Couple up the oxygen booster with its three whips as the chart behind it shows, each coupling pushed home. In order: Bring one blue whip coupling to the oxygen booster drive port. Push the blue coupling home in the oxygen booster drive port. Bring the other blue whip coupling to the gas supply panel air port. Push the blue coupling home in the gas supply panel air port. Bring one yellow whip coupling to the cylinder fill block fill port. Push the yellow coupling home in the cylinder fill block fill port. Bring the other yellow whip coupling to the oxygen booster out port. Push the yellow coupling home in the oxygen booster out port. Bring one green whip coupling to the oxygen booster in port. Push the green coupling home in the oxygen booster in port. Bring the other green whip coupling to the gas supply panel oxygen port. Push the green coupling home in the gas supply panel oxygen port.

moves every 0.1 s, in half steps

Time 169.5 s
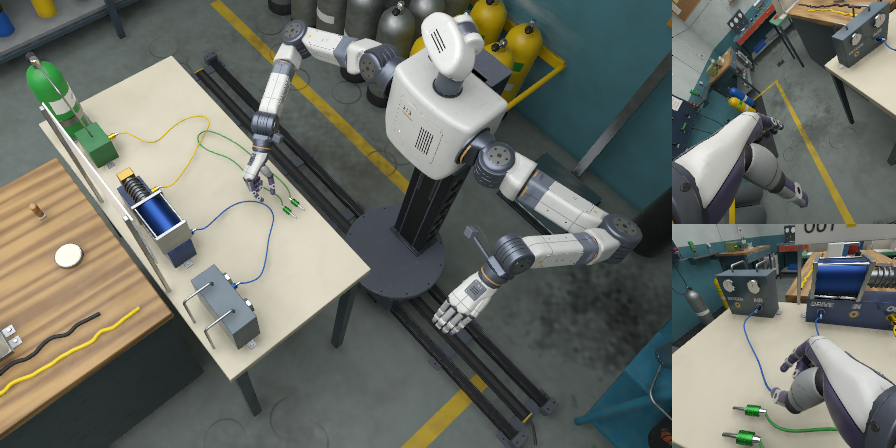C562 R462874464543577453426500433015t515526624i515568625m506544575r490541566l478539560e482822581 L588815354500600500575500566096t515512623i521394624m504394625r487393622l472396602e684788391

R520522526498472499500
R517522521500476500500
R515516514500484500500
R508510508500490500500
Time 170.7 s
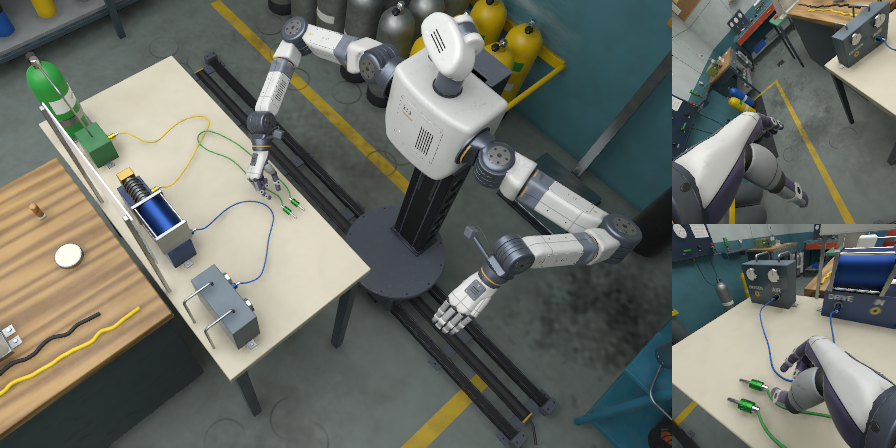C562 R466878469550577460438500422015t515526624i515568625m506544575r490541566l478539560e483820582 L588815354500600500575500566096t515512623i521394624m504394625r487393622l472396602e684788391

hold
hold
hold
R508506492500502500500
R519512484500504500500
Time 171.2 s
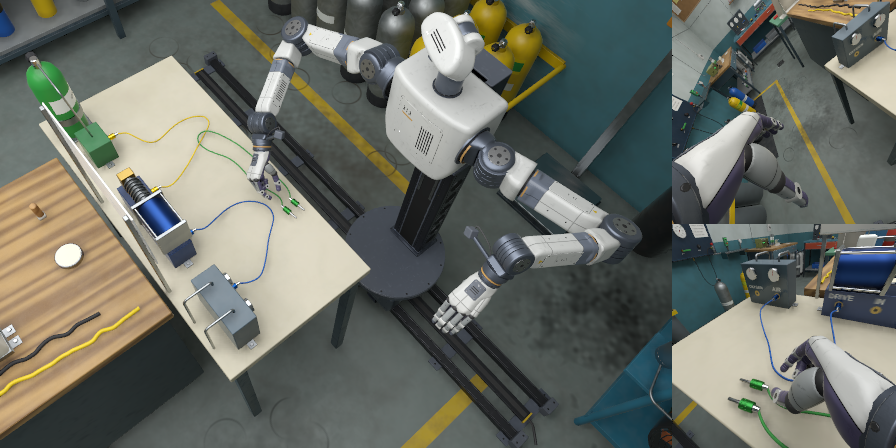C562 R467879468550577460437500422015t515526624i515568625m506544575r490541566l478539560e483821582 L588815354500600500575500566096t515512623i521394624m504394625r487393622l472396602e684788391

R532522476501506498500
R540530469501510498500
R535532472500508500500
R521530483499504502500
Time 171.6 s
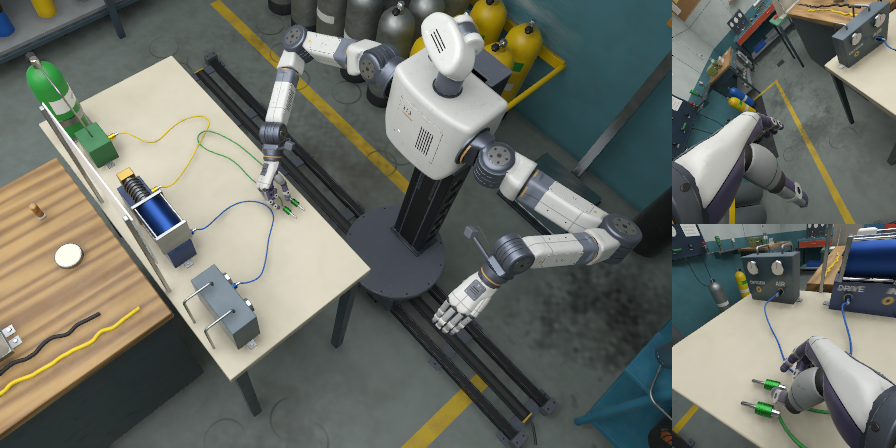C562 R474884462548576457433500426015t515526624i515568625m506544575r490541566l478539560e484827579 L588815354500600500575500566096t515512623i521394624m504394625r487393622l472396602e684788391

R513530491500502500500
R507528496
R503520497
R501512498
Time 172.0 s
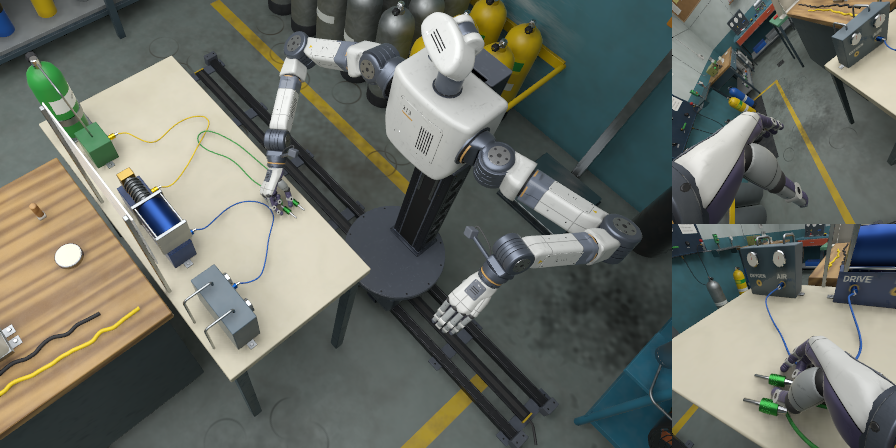C562 R476890461548576457432500426015t515526624i515568625m506544575r490541566l478539560e485831578 L588815354500600500575500566096t515512623i521394624m504394625r487393622l472396602e684788391

R500506500
hold
Rt500505500i500497500
hold
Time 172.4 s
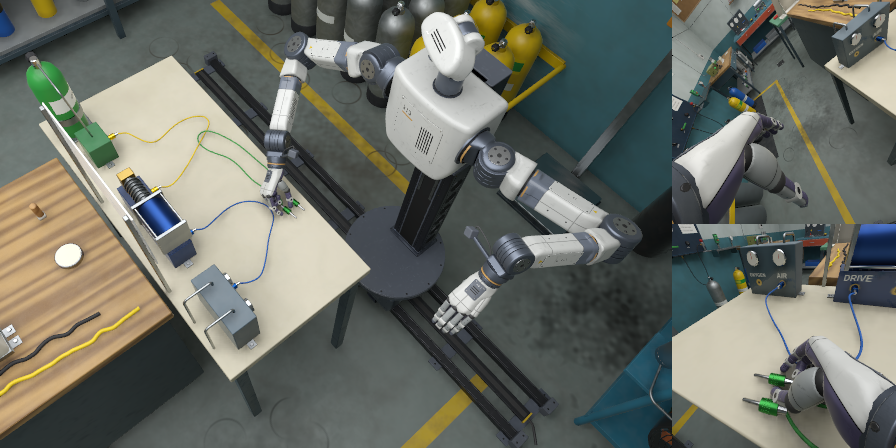C562 R476891461548576457432500426014t516526624i515568625m506544575r490541566l478539560e485832578 L588815354500600500575500566096t515512623i521394624m504394625r487393622l472396602e684788391

Rt499505500i499496500
Rt499504500i500496500
Rt499504500i500496500
Rt499504500i500495500
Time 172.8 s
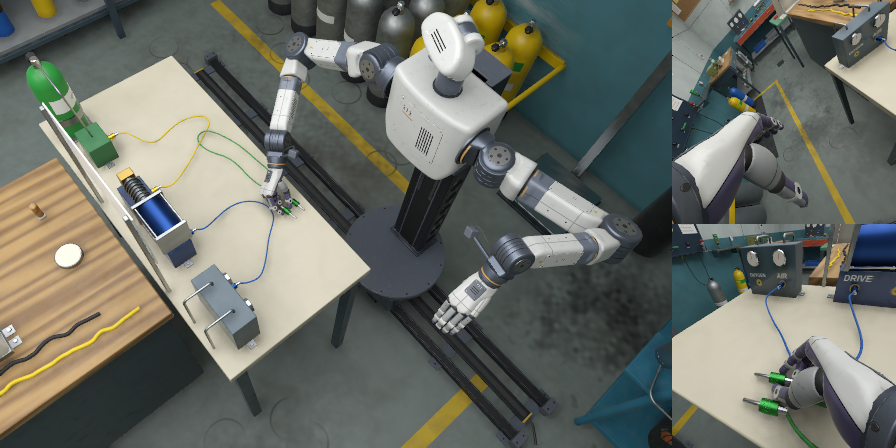C562 R476891461548576456432500426007t516532625i515563625m506544574r490541566l478539560e485832578 L588815354500600500575500566096t515512623i521394624m504394625r487393622l472396602e684788391

Rt499505500i500495500
Rt499501500i500499500
R500504500t500511496i501489496m500500498r500500499l501500499
Rt501521492i503480492m500500497r500500497l501500497
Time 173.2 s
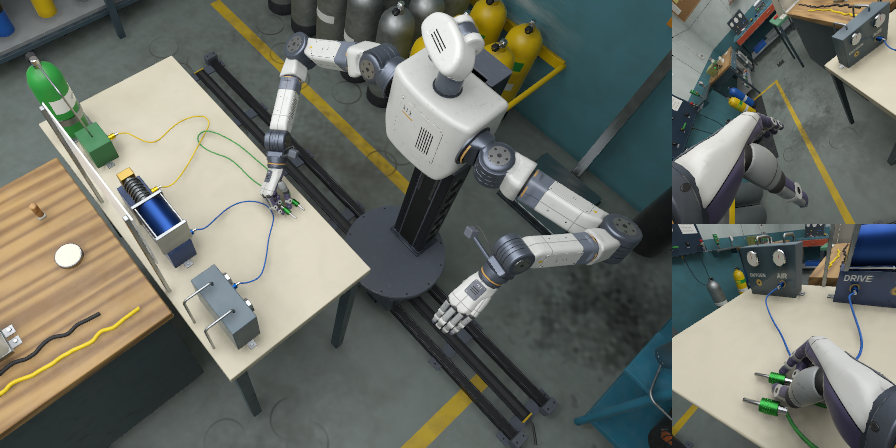C562 R476891461548576456432500426004t516533625i515561625m506544574r490541566l479539559e485832578 L588815354500600500575500566096t515512623i521394624m504394625r487393622l472396602e684788391

Rt502529487i505474488m500500497
Rt502528488m500500497r500500497
Ri505475489m500500497r500500497l501500498
Rm500500497l501501498
Rm500500497r500500497l500500498
Rm500500497r500500497l500500498
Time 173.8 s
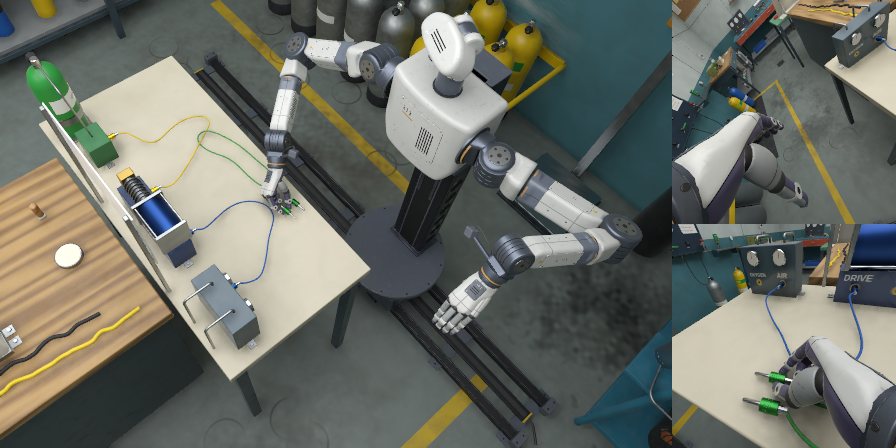C562 R476891461548576456432500426003t516534624i516560625m507544568r490540560l479540555e485832578 L588815354500600500575500566096t515512623i521394624m504394625r487393622l472396602e684788391

R500494500500504500500
R498486501500508500500m500500497r500501497l500501498
R494472500500514500500t501520493i503481493m500500497l500501498
R487462501500520500500t500512496i502489496
